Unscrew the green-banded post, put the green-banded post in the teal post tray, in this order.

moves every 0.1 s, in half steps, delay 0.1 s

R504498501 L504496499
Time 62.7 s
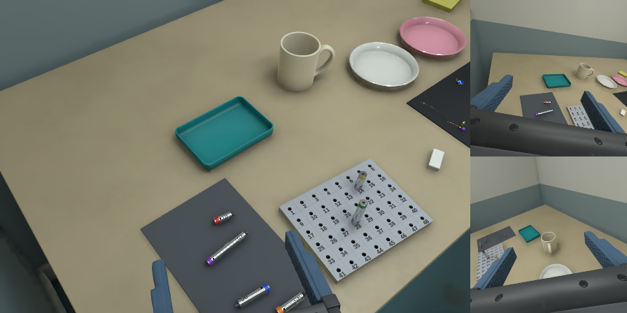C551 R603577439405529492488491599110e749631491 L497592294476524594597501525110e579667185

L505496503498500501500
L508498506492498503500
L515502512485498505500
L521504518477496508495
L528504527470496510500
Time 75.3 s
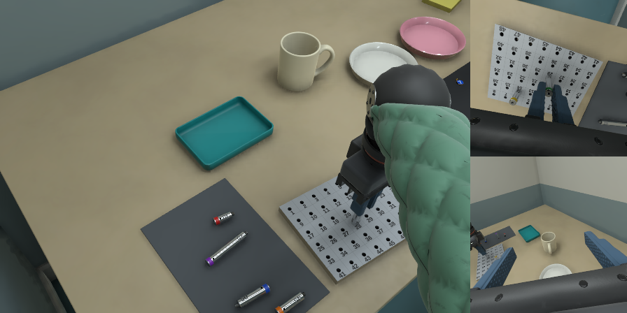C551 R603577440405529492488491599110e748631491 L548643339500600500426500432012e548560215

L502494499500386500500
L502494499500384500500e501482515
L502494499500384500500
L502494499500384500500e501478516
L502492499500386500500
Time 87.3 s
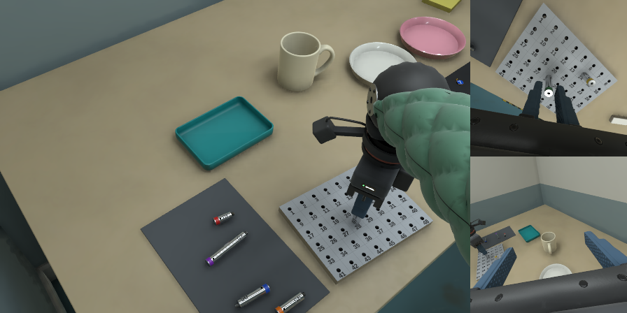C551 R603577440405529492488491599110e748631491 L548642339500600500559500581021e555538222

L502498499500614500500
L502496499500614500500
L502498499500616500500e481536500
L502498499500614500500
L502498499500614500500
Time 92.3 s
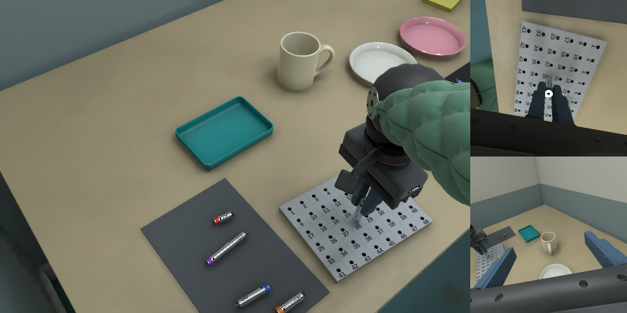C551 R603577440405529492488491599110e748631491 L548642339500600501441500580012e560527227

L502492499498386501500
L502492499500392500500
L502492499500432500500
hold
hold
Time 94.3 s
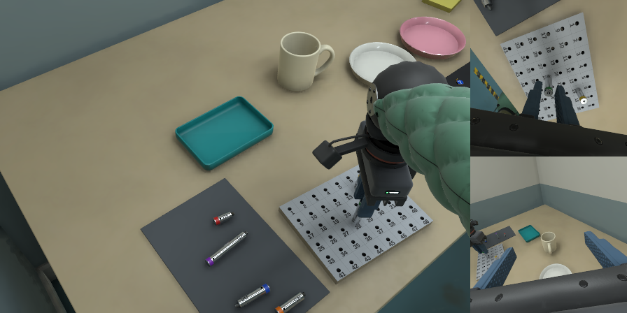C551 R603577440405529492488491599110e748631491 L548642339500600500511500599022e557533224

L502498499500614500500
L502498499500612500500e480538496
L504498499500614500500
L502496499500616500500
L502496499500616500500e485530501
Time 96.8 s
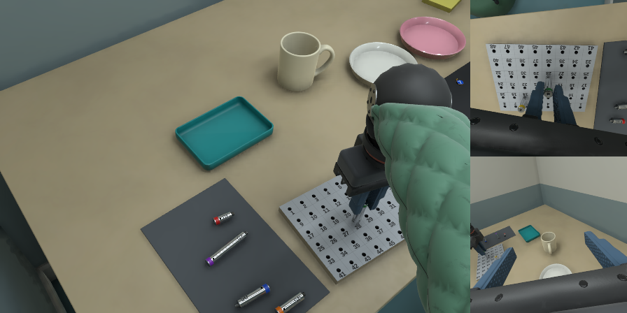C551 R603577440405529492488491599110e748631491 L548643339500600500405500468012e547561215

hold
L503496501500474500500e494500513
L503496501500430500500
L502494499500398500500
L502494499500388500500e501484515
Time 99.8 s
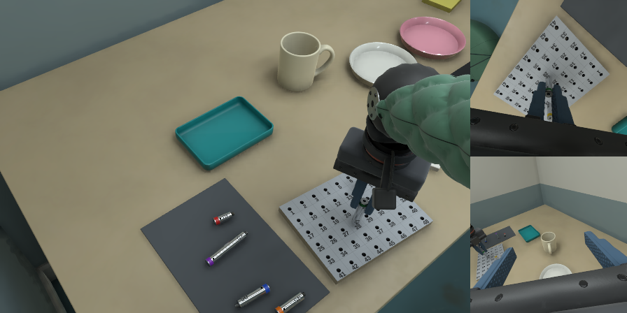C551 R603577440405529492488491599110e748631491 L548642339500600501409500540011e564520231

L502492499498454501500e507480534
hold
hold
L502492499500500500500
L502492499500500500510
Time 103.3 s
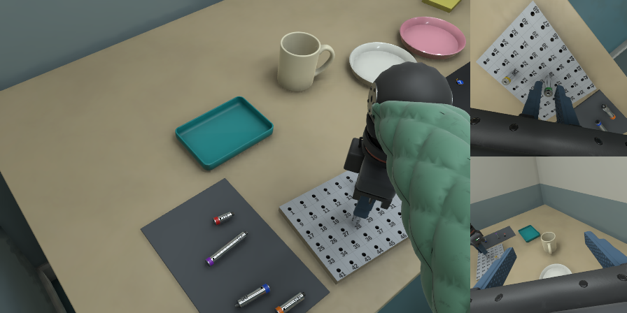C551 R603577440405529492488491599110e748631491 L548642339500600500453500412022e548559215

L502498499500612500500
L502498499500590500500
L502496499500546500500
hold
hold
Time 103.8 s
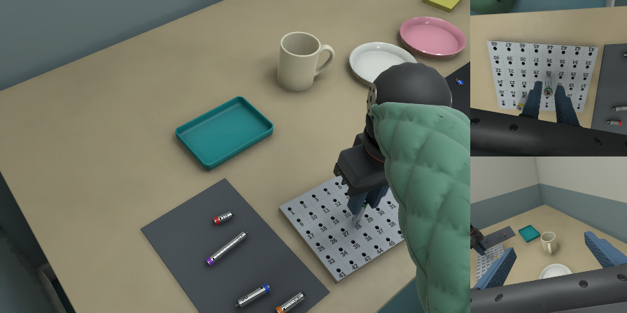C551 R603577440405529492488491599110e748631491 L548642339500600500407500464022e547562214

L503498501501498502478
hold
L504496499500500500500
hold
L504496499500476500500e496498512
L504494499500432500500
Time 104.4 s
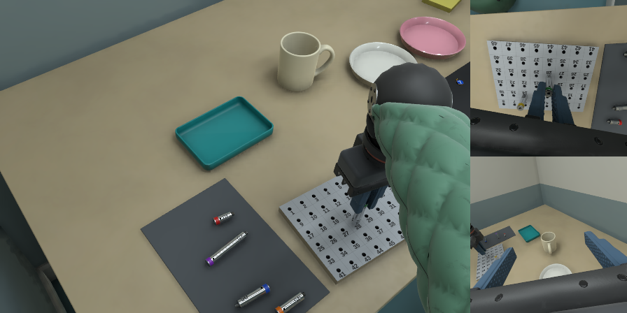C551 R603577440405529492488491599110e748631491 L548642339500600500407500464012e547562214

L502494499500402500500e498486513
L504492499500390500500
L504492499500390500500e500482513
L504492499499388498500e499482517
L504492499499390498500e499482517
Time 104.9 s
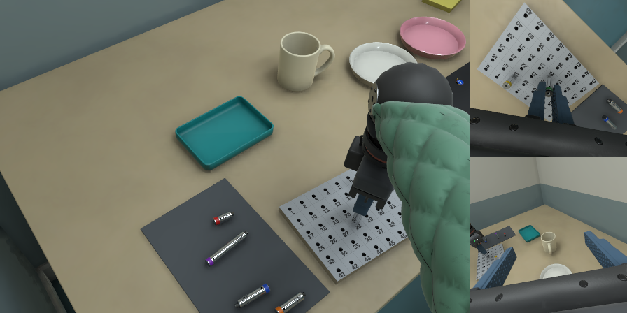C551 R603577440405529492488491599110e748631491 L548642339500600500462500407012e548559215

L504492499500390500500e501478516
L504492499500390500500e502476518
L504492499500390500500e502476518
L502492499500390500500e502476518
L502492499500388500500e502474520
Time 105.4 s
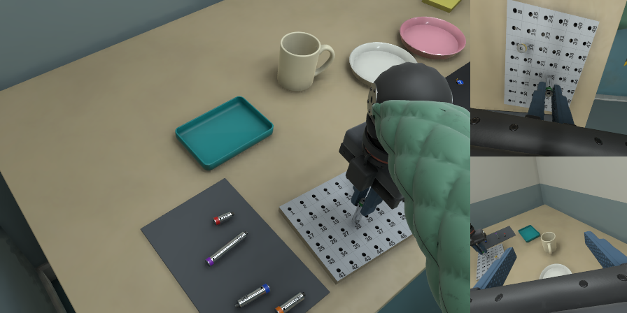C551 R603577440405529492488491599110e748631491 L548642339500600500558500418012e549555216

L502492499500390500500e502474520
L502492499500390500500e504472520
L502492499500392500500e505472522
L502492499498390501500e505468522
L502492499498388501500e504468526
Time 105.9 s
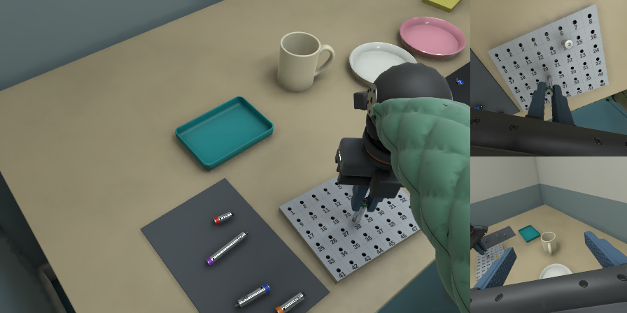C551 R603577440405529492488491599110e748631491 L548642339500600500600500505012e551549218

L502492499500388500500
L502492499500388500500
L502492499498390501500e509460528
L502492499498388501500e510460530
L502492499500388500500e511460528
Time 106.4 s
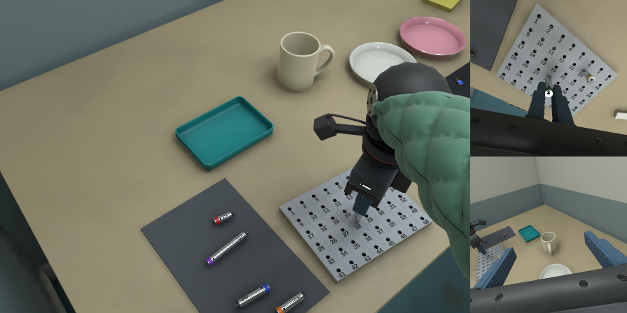C551 R603577440405529492488491599110e748631491 L548642339500600500549500587012e554540221

L502492499500390500500e513456534
L502490499498390501500e514452537
L502490499498414501500e511462532
L502494499500456500500
L502498499500488500500
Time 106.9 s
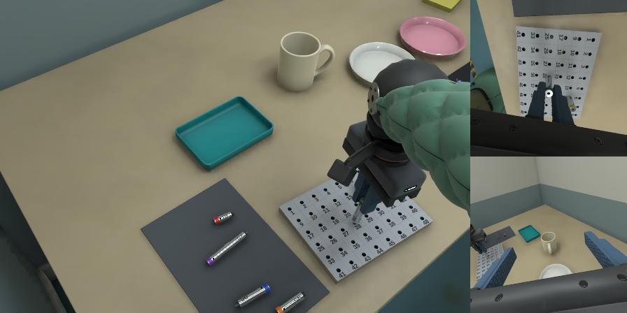C551 R603577440405529492488491599110e748631491 L548641339500600500457500590012e559529226

hold
hold
L502488499500502500500
L502478499501504502500
L501472502503510503500
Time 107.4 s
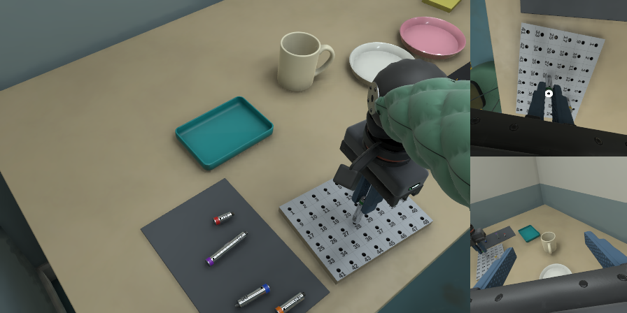C551 R603577440405529492488491599110e748631491 L548641339500600500453500588012e559529226

L497468505504518505500
L492468509508526510500
R502498499 L487468513511528515500
L482468516515528520500
L479470520518526522500
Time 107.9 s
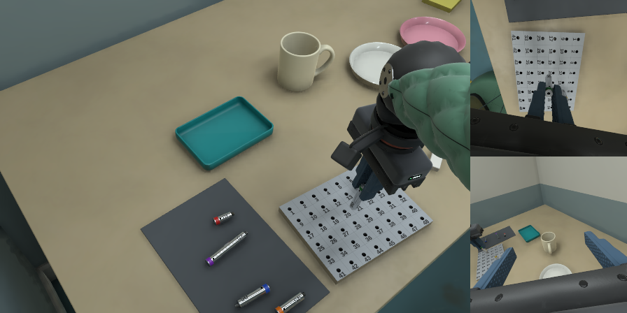C551 R603577440405529492488491599110e748631491 L546634341494600506469492595012e561529221

L476474523516524524500
L471474527517522526500e495514491
L468476530518522528500
L466480530516522528500
L463480535514522529500
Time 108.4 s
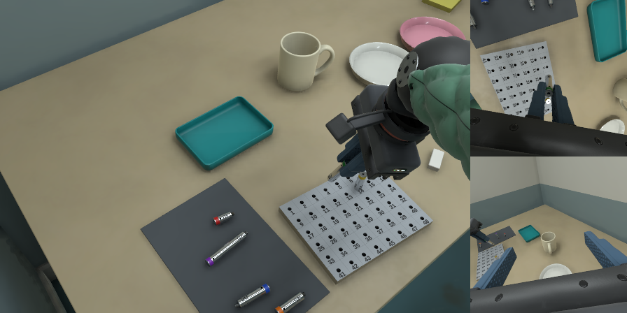C551 R603577440405529492488491599110e748631491 L538627347475594524494474596012e562532215

L460480539512522530500
L453482543512522530500
L447484549509524528500
L437490557503524528500
L428494564498526526500
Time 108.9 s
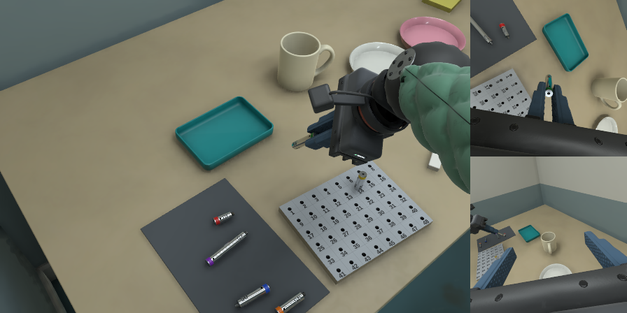C551 R603577440405529492489491599110e748631491 L526624358459582540522466591012e560533218

L424500569490528522500
L420508571487528519500
L422516570485528518500
L425524567485528518500e463516599
L432534561483528518500e456538584
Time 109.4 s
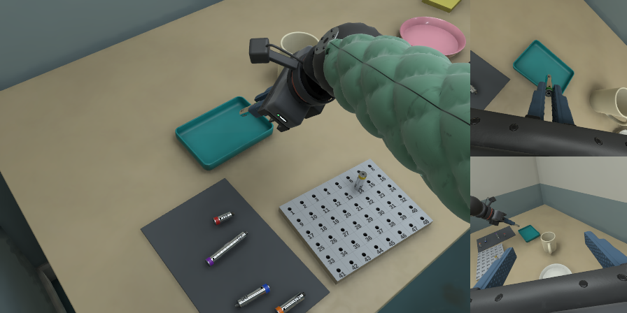C551 R603577440405529492489491599110e748631491 L506626376455578545550480584012e555529239

L441544551485528518500e461540578
L458548537488524515500
L476542523491518511500
L489534510494510506500
L497524503
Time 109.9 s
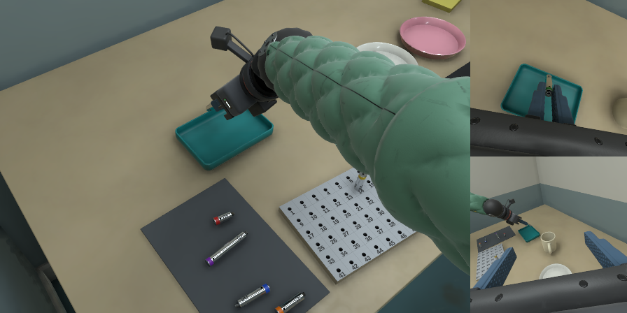C551 R603577440405529492488491599110e748631491 L492637388455577545569498572012e547536254

L500510500
hold
hold
hold
L504510501500500500508
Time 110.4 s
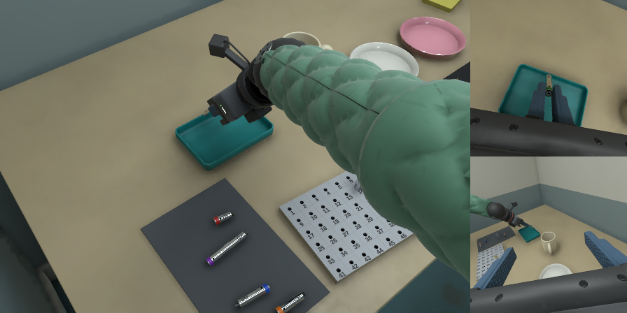C551 R603577440405529492489491599110e748631491 L491641389455577545570500571012e546537256

L506524500
L508530497
L508526493
L513522487
L516522484501500502508
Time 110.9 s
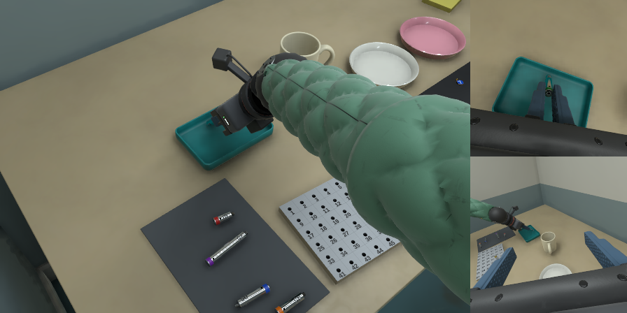C551 R603577440405529492488491599110e748631491 L493647388455577545570500571012e545540257

L518526484500500500508
L514528485
L510522491
L508516493
L505508496
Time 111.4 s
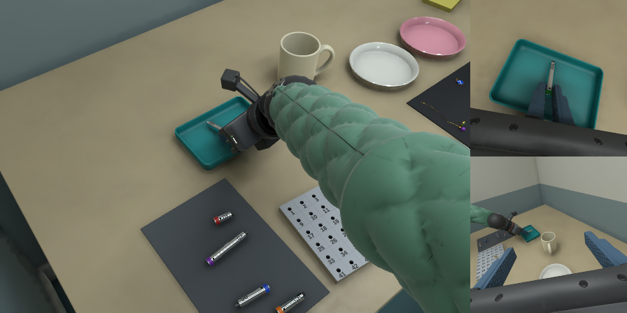C551 R603577440405529492488491599110e748631491 L496654385455577545570500571012e543544255

hold
hold
hold
L502496499500500500510
L502496499500500500509
hold
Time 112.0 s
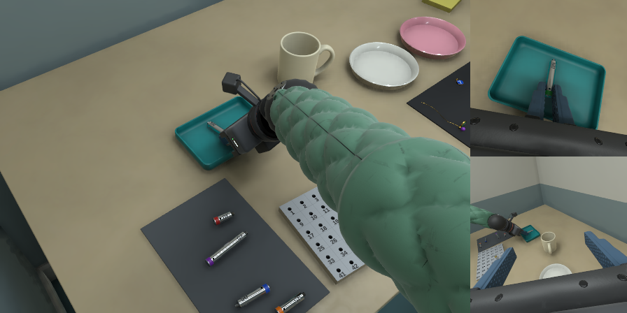C551 R603577440405529492488491599110e748631491 L496655385455577545570500571014e543545254

hold
L504492499
L507484496
L510468491
L515448487
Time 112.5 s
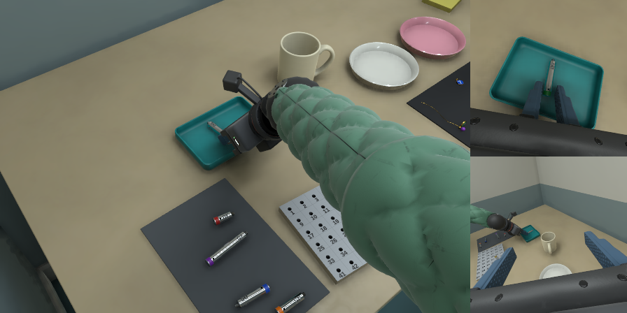C551 R603577440405529492488491599110e748631491 L497653384455577545570500571021e543544254

L521426480500500500536
L526410477
L527408474500500500540
L524418477498500501527
L518440484498500501500
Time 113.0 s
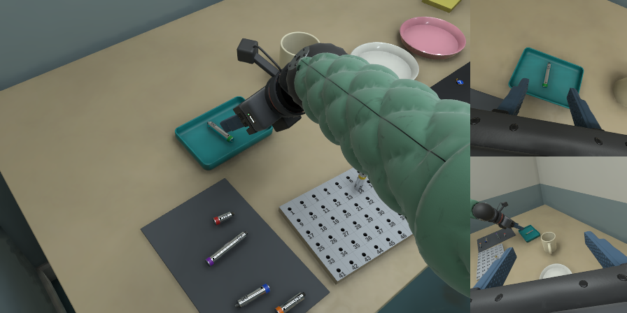C551 R603577440405529492488491599110e748631491 L502634379455577545570500571071e549536244

L511460490e510482499
L506480494e504490507
L505488496
L504494499
hold
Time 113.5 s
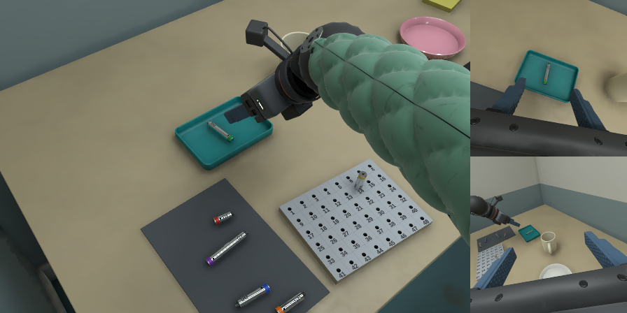C551 R603577440405529491488491599110e748631491 L504627377455577544570500571071e553531239

hold
hold
hold
hold
hold
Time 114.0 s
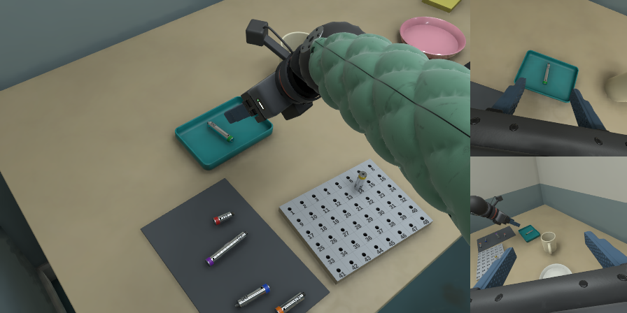C551 R603577440405529492488491599110e748631491 L504627377455577544570500571071e553531239

hold
hold
hold
hold
hold
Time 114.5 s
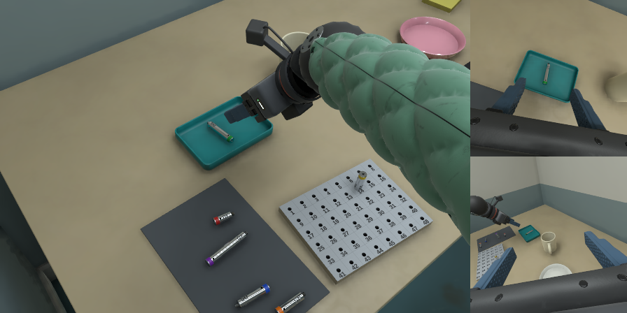C551 R603577440405529492488491599110e748631491 L504627377455577544570500571071e553531239

done
